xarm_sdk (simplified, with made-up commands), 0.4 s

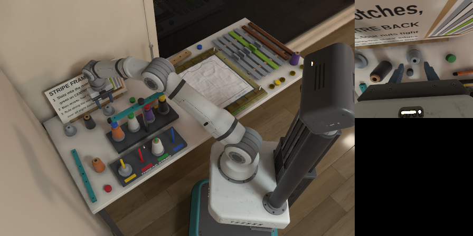R 689 -281 874, -1 0 -100, -75 -66 0, 54. Base. Camera 213 562 1998, 9 -57 -82, -99 -10 -4
arm.set_servo_cartesian([689.2, -280.8, 874.4, 179.9, 0.4, -48.9])
arm.set_gripper_position(415)
base.move(0.0, 0.0, 0.0)

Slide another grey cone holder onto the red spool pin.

arm.set_servo_cartesian([688.0, -284.9, 859.8, 179.7, 0.2, -48.9])
base.move(-0.1, 0.0, 0.0)
